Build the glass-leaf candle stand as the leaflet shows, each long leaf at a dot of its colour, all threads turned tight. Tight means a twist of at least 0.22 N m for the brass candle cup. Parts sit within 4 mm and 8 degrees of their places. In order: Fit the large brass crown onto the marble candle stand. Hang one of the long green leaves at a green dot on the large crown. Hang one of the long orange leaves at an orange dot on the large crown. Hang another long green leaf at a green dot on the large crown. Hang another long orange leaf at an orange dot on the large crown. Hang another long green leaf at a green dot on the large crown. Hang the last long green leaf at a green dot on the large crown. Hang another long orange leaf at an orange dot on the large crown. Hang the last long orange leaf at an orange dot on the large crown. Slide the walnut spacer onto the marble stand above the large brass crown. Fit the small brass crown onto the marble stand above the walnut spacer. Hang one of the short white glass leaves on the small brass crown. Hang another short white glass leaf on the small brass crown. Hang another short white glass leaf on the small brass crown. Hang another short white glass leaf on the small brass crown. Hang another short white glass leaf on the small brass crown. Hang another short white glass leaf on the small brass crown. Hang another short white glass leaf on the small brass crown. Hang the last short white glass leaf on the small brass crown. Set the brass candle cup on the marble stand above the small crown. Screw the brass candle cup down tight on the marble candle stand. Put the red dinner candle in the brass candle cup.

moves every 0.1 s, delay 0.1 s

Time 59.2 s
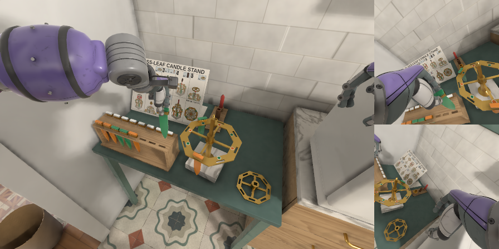C545 R591552320500600500489500599041t515519624i524575625m506575625r490540566e625543240 L489576348500600500489500401007t515464624i523443626m507442625r490457556e413524302

L548499480499488500500e549498525
L548499480500489500500e553499522
L547500480500489500500e555500518
L547500480500488500500e557501514
L545501480500489500500e556502509
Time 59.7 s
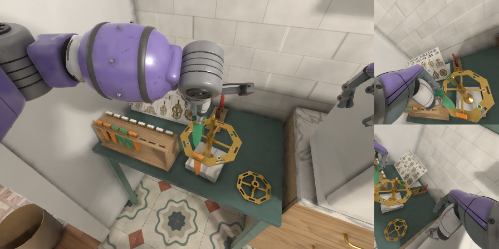C545 R591552320500600499489501599041t515519624i524575625m506575625r490540566e625543240 L515576337500600500512500401007t515464624i523443626m507442625r490457556e442524313

L539504483500491500500e550504504
L531507487500492500500e540506501
L520510491500494500500e527507499
L511512494500496500500e515507499
L504508498
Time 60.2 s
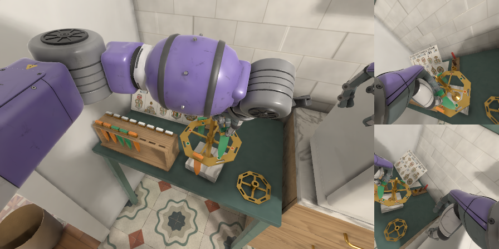C545 R591552320499600499489500599041t515519624i524575625m506575625r490540566e625543240 L529580330500600500525500403007t515464624i523443626m507442625r490457556e461527314

L501506500
Lt502485496r500499500
L500501500
hold
hold
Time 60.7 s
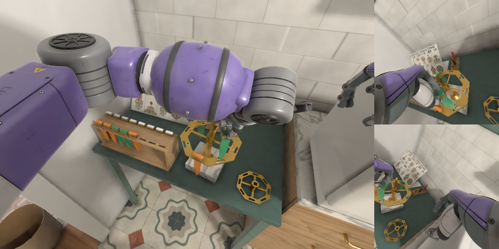C545 R591552320499600499489501599041t515519624i524575625m506575625r490540566e625543240 L530582330500600500525500403007t515465625i523443626m507442625r490456556e461528314

L499501500
L499502500500500499500
L500503500
L500504500501500499500
L500505500
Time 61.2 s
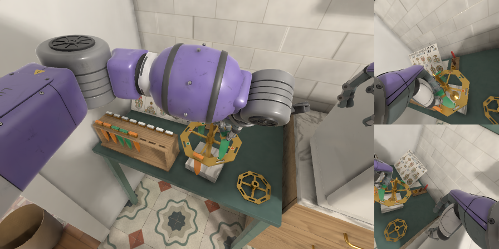C545 R591552320499600499489501599041t515519624i524575625m506575625r490540566e625543240 L530583330501600501525500403007t515465625i523443626m507442625r490456556e461529314

L500505500
L500505500500499499500
L500505500
L500504500500500500500
L500503500
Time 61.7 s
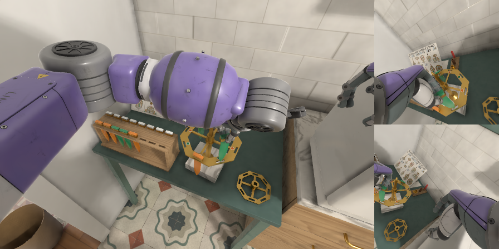C545 R591552320499600499489501599041t515519624i524575625m506575625r490540566e625543240 L530586330502600501526501403007t515465625i523443626m507442625r490456556e461531314

hold
hold
Lt503485495
hold
L500501500
